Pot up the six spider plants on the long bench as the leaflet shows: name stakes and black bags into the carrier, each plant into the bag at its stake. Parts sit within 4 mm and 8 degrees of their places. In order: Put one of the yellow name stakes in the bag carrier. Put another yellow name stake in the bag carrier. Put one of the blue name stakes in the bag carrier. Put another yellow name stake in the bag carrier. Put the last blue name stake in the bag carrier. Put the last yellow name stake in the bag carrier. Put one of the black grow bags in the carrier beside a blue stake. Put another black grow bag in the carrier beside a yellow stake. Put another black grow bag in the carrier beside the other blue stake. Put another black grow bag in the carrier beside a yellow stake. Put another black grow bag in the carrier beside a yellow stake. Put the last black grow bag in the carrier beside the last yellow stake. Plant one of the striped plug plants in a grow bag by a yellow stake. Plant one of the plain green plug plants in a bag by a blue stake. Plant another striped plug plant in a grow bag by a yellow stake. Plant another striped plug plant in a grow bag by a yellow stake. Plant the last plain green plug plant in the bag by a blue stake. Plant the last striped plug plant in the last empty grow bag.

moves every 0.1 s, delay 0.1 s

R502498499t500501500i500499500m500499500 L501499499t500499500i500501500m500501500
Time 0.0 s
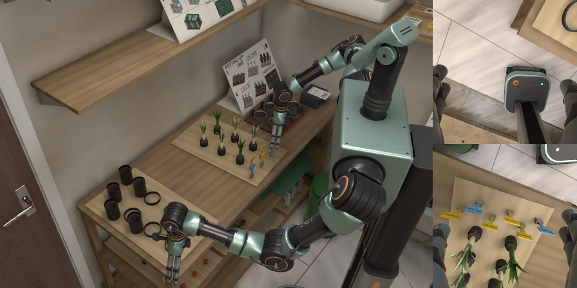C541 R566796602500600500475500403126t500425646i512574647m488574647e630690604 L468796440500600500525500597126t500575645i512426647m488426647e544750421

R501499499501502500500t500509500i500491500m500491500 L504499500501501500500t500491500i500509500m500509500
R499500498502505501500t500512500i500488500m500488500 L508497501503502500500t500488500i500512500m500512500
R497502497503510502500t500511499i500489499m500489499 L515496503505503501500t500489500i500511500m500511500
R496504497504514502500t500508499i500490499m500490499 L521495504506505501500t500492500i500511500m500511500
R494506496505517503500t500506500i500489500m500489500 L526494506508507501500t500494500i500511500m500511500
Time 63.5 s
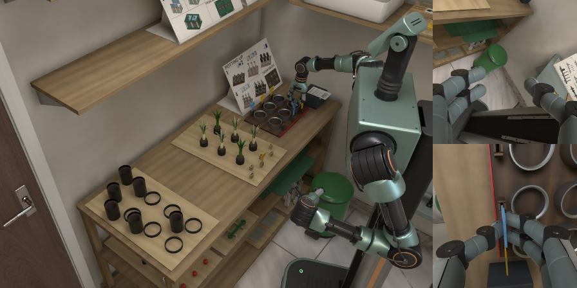C541 R601816690495600504422494562000t500492644i512506646m488506646e656725637 L584785505529553580579440512044t500531645i512470647m488470647e642763432

R500504499
R500504499
R500505499
R501504499
R501504499
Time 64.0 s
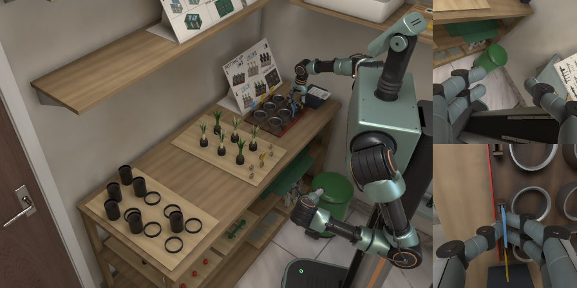C541 R601819690495600504422493562000t500492644i512506646m488506646e655728636 L584785505529553580579440512044t500531645i512470647m488470647e642763432

R501505499
R500505499
R500504499
R500504499
R500504499
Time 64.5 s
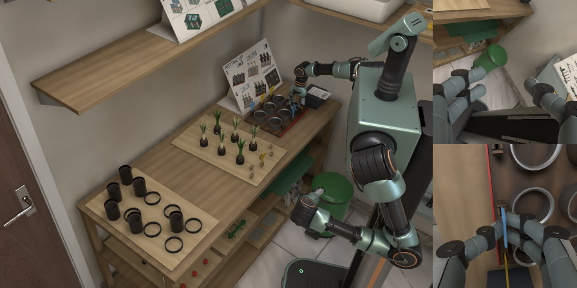C541 R601822690495600504422493562000t500492644i512506646m488506646e654732634 L585785505529553580579440512044t500531645i512470647m488470647e642763432

R500504499
R501504499t500522488i500481490m500481490
R501503499t500511495i500490496m500491496
Rt500499500i500500501m500500501
Rt500499500i500502500m500502500
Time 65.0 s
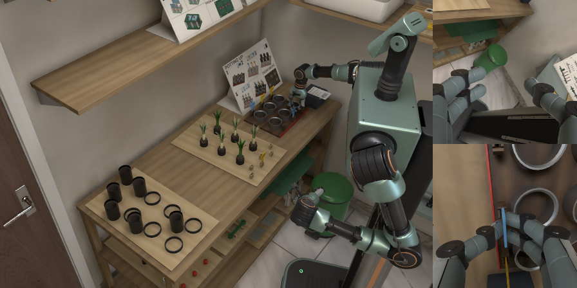C541 R601825690495600504422493562000t500492645i512506646m488506646e652734633 L585785505529553580579440512044t500531645i512470647m488470647e642763432

Rt500498499i500503499m500503499
Rt500497499i500504499m500504499
Rt500494500i500506500m500506500
hold
Ri500504501m500504501
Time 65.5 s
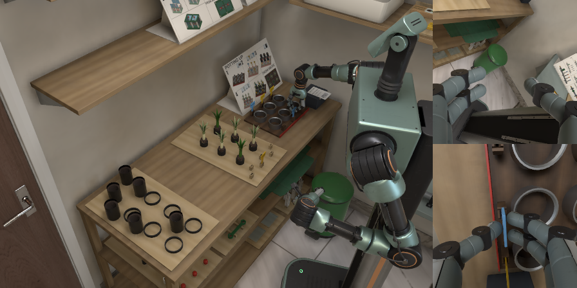C541 R601825690495600504422493562007t500487644i512511646m488511646e652734633 L585785505529553580579440512044t500531645i512470647m488470647e642763432

hold
hold
R500489499
R500480499
R500476497
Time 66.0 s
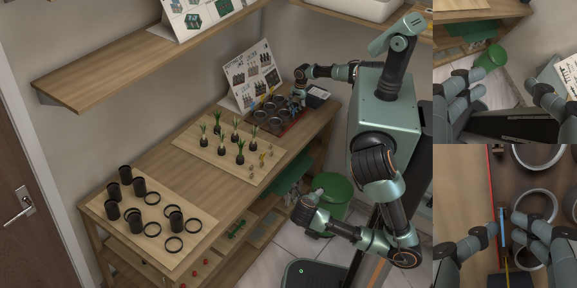C541 R601824690495600504422493562014t500484645i512515647m488515647e653733634 L584785505529553580579440512044t500531645i512470647m488470647e642763432

R498477493t500497501i500502500m500502500
R492482487500500499500
R487488480500499498500i500502500m500502500
R481494470500498497500
R476498461501498497500
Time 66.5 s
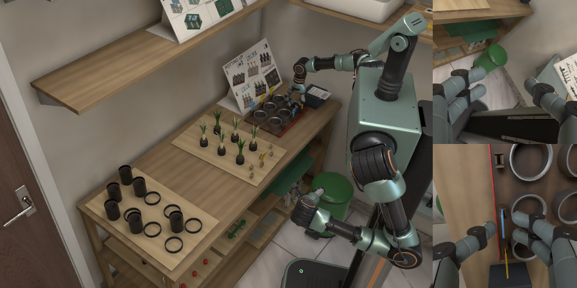C541 R597814685496600504421494561018t500481646i512517647m488517647e657722638 L585785505529553580579440512044t500531645i512470647m488470647e642763432

R474501456501498497500
R474503455501498496500
R474503455501498497500
R475502454502498497500
R477501453503499497500
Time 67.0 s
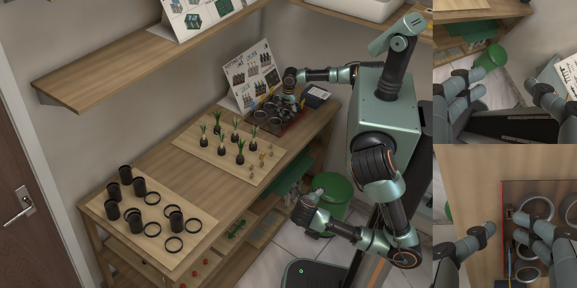C541 R583815662502600506419498558019t500481646i512517647m488517647e654737631 L585785505529553580579440512044t500531645i512470647m488470647e642763432

R477501452503499498500
R478500453502499499500
R478500451503500499500
R478500451503501499500
R478499452503501500500
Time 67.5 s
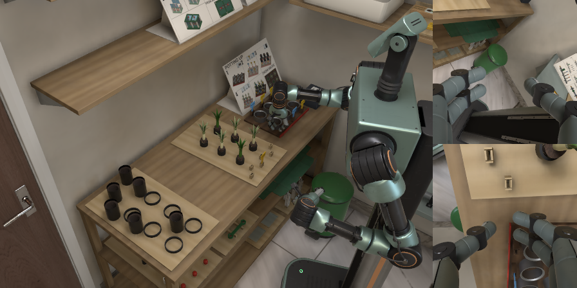C541 R570816637506599512418498557019t500481646i512517647m488517647e645758613 L584785505529553580579440512044t500531645i512470647m488470647e642763432

R477499452503500500500
R477501453503500500500
R478501457503500500500
R480502461503500499500
R483502469
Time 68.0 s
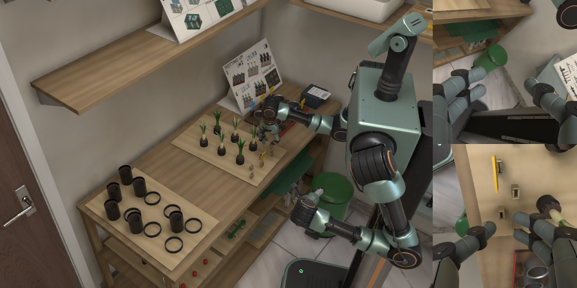C541 R557816611506598517418495557019t500481646i512517647m488517647e630772584 L584785504529553580579440512044t500531645i512470647m488470647e642763432

R488501480
R495500491
hold
R501499500
hold
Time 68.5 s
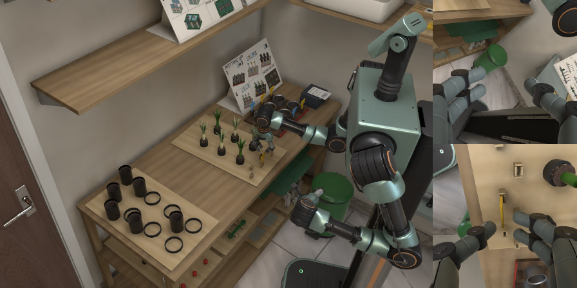C541 R552817602507598518418495557019t500481646i512517647m488517647e623773571 L584785504529553580579440512044t500531645i512470647m488470647e642763432

hold
hold
R501500500
R502500501
hold
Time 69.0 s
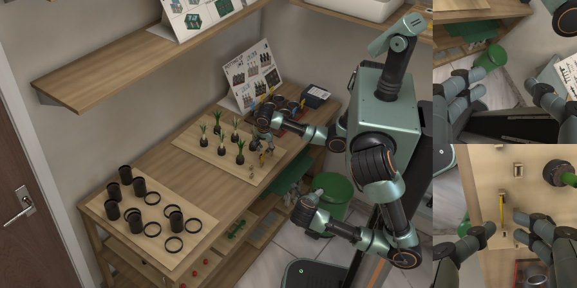C541 R552817602507598518418495557019t500481646i512517647m488517647e623773571 L584785504529553580579440512044t500531645i512470647m488470647e642763432

hold
hold
R502504499501500500500t500503499i500498499m500498499
R503509498t500506498i500495499m500495499
R503513498t500502499i500498499m500498499
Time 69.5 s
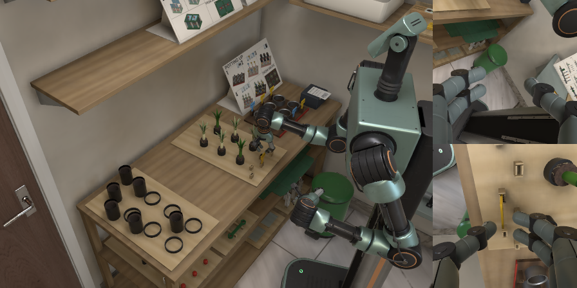C541 R552819602507598519418495557017t500483645i512516646m488516646e624773571 L584785504529553580579440512044t500531645i512470647m488470647e642763432

R502514499t500505498i500496499m500496499
R501513499t500503501i500496501m500497501
R500510500t500502501i500497501m500497501
R501506500t500502502i500496501m500497501
R501501500t500504501i500495500m500495500
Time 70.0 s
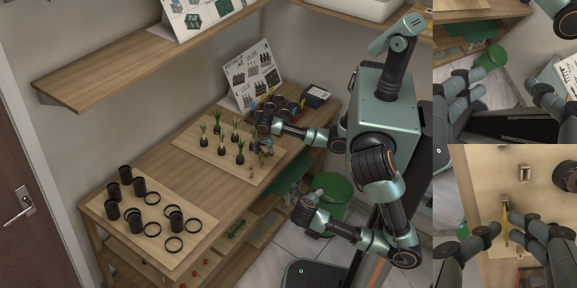C541 R553825602507598519418495557007t500488645i512511647m488512647e625773570 L584785504529553580579440512044t500531645i512470647m488470647e642763432

Rt500505500i500495500m500495500
Rt500506500i500495500m500494500
Rt500507497i500495498m500495498
Rt500517490i500487493m500488493
Rt500525484i500480489m500481489
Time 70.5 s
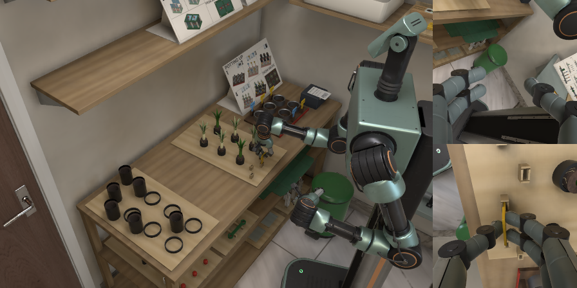C541 R553826602507598519418495557000t500492646i512507647m488508647e625773570 L584785504529553580579440512044t500531645i512470647m488470647e642763432

Rt500525484i500480488m500480489
R501498500i500479489
R501490500
R501481499
R501475500
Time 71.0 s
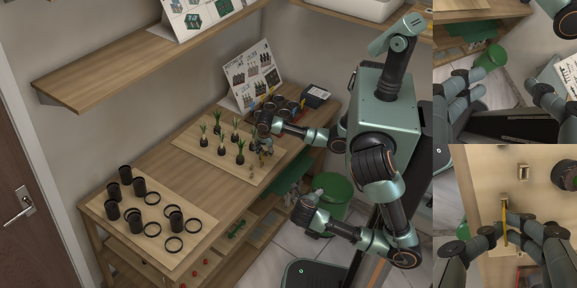C541 R553823602507598519418495557000t500493645i512507646m488507646e625773570 L584785504529553580579440512044t500531645i512470647m488470647e642763432

R502473502
R504477508
R508483515
R513490527
R517496536
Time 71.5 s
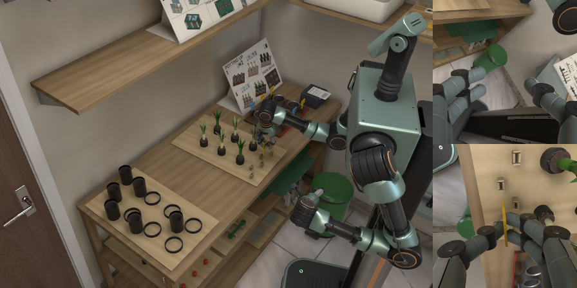C541 R555811606507598519418494557000t500493645i512507646m488507646e625773575 L584785504529553580579440511044t500531645i512470647m488470647e642763432

R520501544500501500500
R522503547
R523503548500501500500
R523501549500501500500
R523499549499501500500
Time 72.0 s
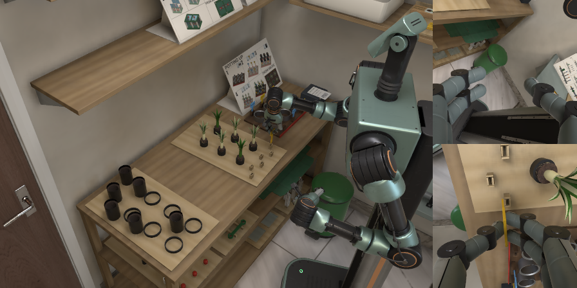C541 R566813632507598519419495558000t500493645i512507646m488507646e638765602 L584785505529553580579440512044t500531645i512470647m488470647e642763432

R523498548499502500500
R524498548500502500500
R524499547
R523501544500501501500
R522502540500502501500
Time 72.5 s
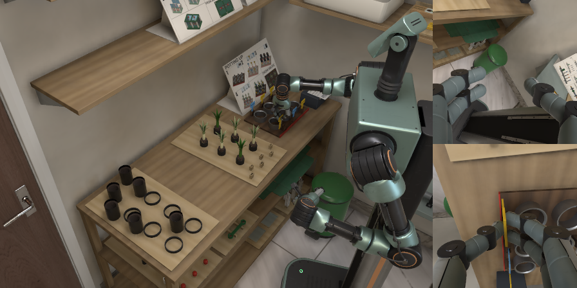C541 R579813658508598518420495560000t500493645i512507646m488507646e649747625 L584785505529553580579440512044t500531645i512470647m488470647e642763432

R518503531
R513503520
R507501509
hold
hold
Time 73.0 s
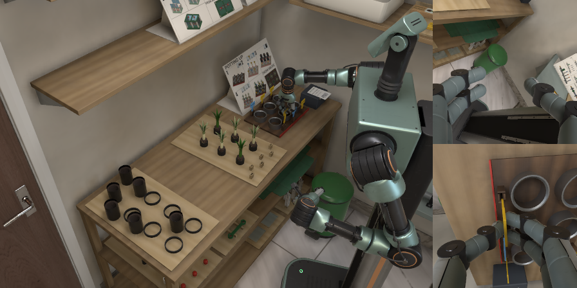C541 R586814671508598518421495562000t500493645i512507646m488507646e653738631 L585785505529553580579440512044t500531645i512470647m488470647e642763432

hold
R501499499
R501500499
R501502499
R500504499499500501500
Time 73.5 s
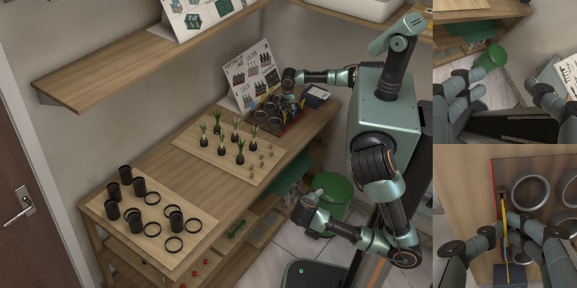C541 R586815671508598518421495562000t500493645i512507646m488507646e653738631 L585785505529553580579440512044t500531645i512470647m488470647e642763432

R500504499
R500504499
R500505499
R501505498
R501504498
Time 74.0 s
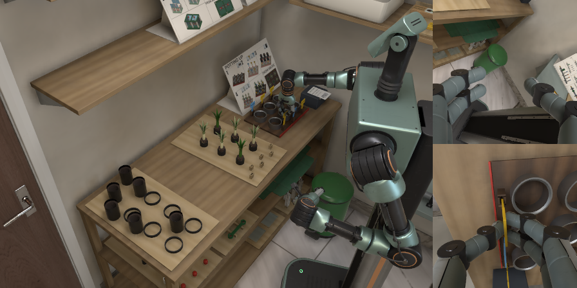C541 R586818671507598517421495562000t500493645i512507646m488507646e652740630 L584785505529553580579440512044t500531645i512470647m488470647e642763432

R501504499
R500504499
R500505499
R500504499
R501504499
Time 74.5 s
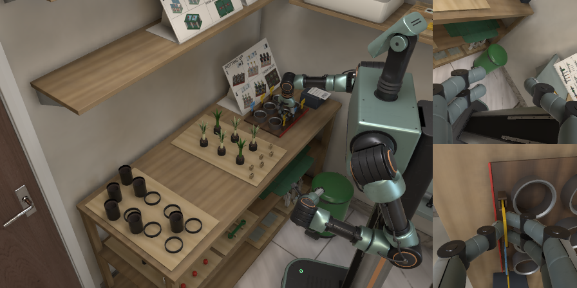C541 R586821671507598517421495562000t500493645i512507646m488507646e651742628 L584785505529553580579440512044t500531645i512470647m488470647e642763432

R501504499
R500504499t500523486i500478488m500480489
R500505499
R501505499
R501503499t500515492i500487493m500487494
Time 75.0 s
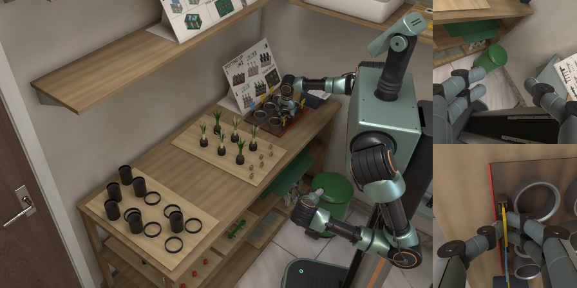C541 R586825671507598517421495562000t500493645i512507646m488507646e650745626 L584785505529553580579440512044t500531645i512470647m488470647e642763432

Rt500503499i500498499m500498499
Rt500499500i500501500m500501500
R500499499t500498500i500502500m500502500
Rt500497500i500503500m500503500
Rt500494500i500506500m500506500
Rt500494500i500506500m500506500
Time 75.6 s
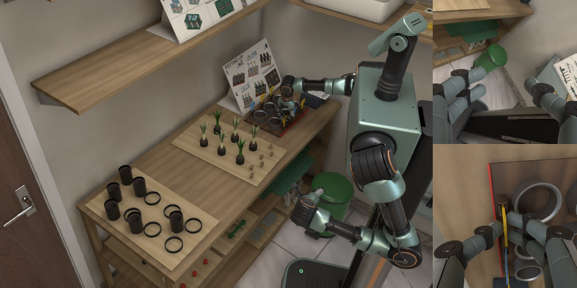C541 R586825671507598517421495562004t500489645i512510646m488510646e650746626 L584785505529553580579440512044t500531645i512470647m488470647e642763432

Rm500504500
hold
Rt500499500
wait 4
R500498498
hold
hold
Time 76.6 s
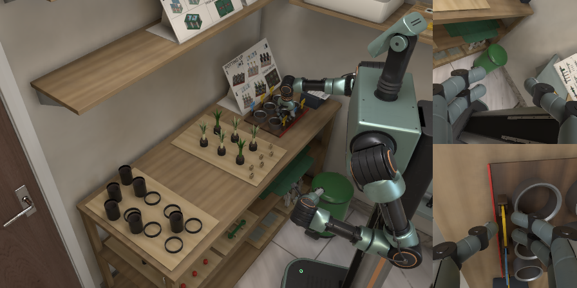C541 R586825671507598517421495562014t500484645i512515647m488515646e650746626 L584785505529553580579440512044t500531645i512470647m488470647e642763432

R501489499
R500479499
R500476497499500500500
R499477493t500495500i500505500m500505500
R494480485499501501500t500487500i500513500m500513500
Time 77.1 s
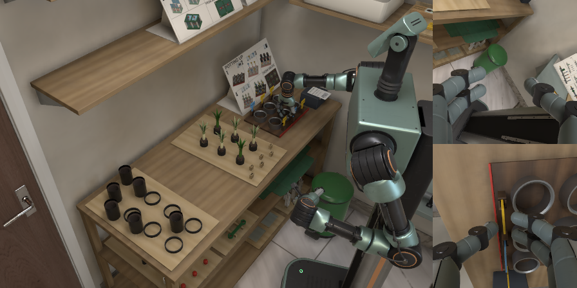C541 R586818670507598517421495562014t500484645i512515647m488515646e652741629 L584785505529553580579440512044t500531645i512470647m488470647e642763432

R490484475499501502500t500480500i500520500m500520500
R485487464498502502500t500475500i500525500m500525500
R481491457497502502500i500519500m500519500
R479494452496502502500
R478496452496503503500
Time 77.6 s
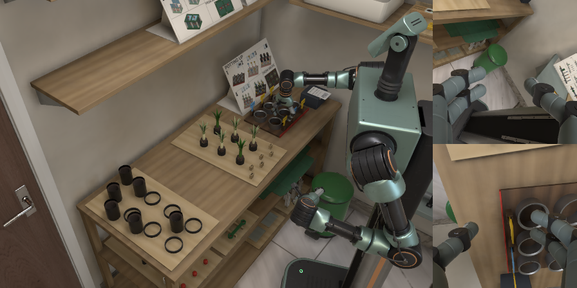C541 R579811655504599513423495564067t500457646i512541647m488541647e653741629 L585785505529553580579440512044t500531645i512470647m488470647e642763432

R478498452496503503500
R479498453496503503500
R478498452496504503500
R477498452496505503500
R477498454496505504500
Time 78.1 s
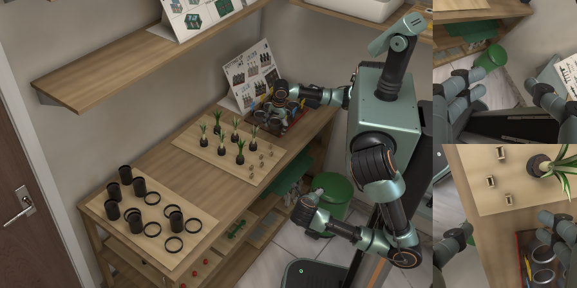C541 R566810629499600506428495569074t500454645i512545647m488545647e645757614 L584785505529553580579440512044t500531645i512470647m488470647e642763432

R476498454496505504500
R475498455496505504500
R473498455495506504500
R472499456495506504500
R470499459496506504500
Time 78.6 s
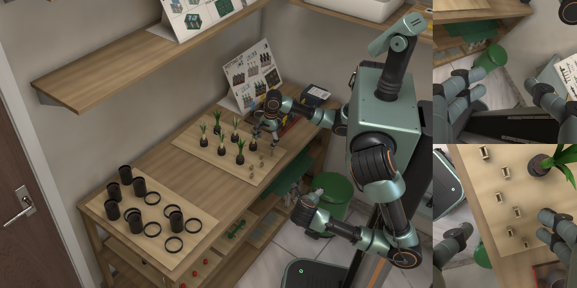C541 R552809604492600498435496576075t500454645i512545647m488545647e632770591 L584785505529553580579440512044t500531645i512470647m488470647e642763432

R467500462496507505500
R464502465495507505500
R462504471496507504500
R460506478496507504500
R460509487496506504500
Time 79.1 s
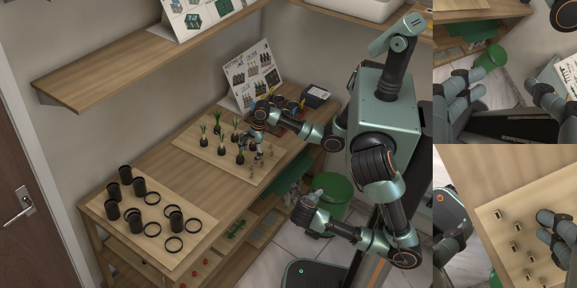C541 R533810584484598492446498584075t500454645i512545647m488545647e617772570 L584785504529553580579440512044t500531645i512470647m488470647e642763432

R463511495497504504500
R472510500498503503500
R481507502498502503500
R491503502499501502500
hold
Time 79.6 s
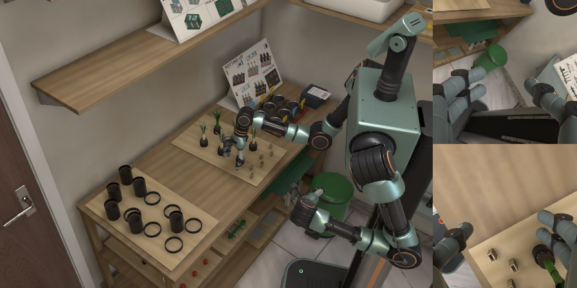C541 R514816581478597488453500588075t500454645i512545647m488545647e604768569 L584785504529553580579440512044t500531645i512470647m488470647e642763432

hold
hold
hold
hold
hold
R502500501
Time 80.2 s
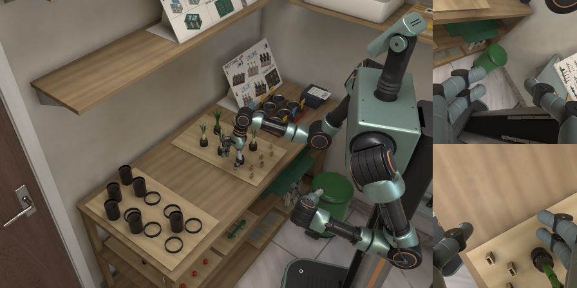C541 R513816581477597488453500588075t500454645i512545647m488545647e604767569 L584785504529553580579440512044t500531645i512470647m488470647e642763432

hold
hold
hold
B501502500
B504509500
B508519500
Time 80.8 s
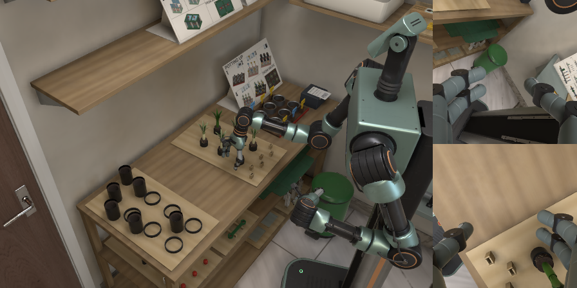C541 R514816581477597488453500588075t500454645i512545647m488545647e604767569 L584785504529553580579440512044t500531645i512470647m488470647e642763432

B512528500
B515537500
B518544500
B521551500
R500499499 B523555500
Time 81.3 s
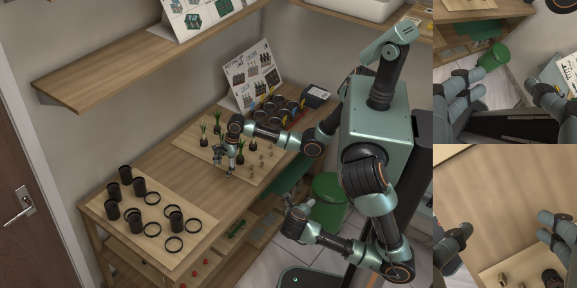C541 R503816567477597487453500588075t500454645i512545647m488545647e592767555 L573785490529553580579440512044t500531645i512470647m488470647e631763417

B525560500
B525560500
B525560501
B526560501
B524555500
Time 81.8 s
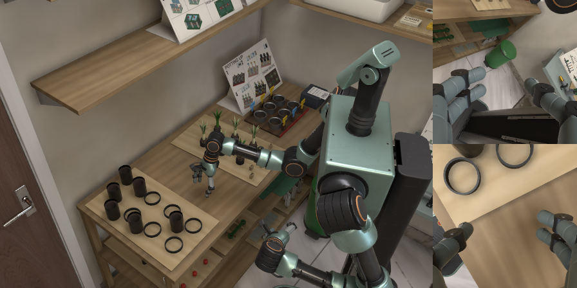C541 R481816539477597488453500588075t500454645i512545647m488545647e571767527 L552785462529553580579440512044t500531645i512470647m488470647e609763389

B522552500
B519547500
B516540500
B513531500
B509522500
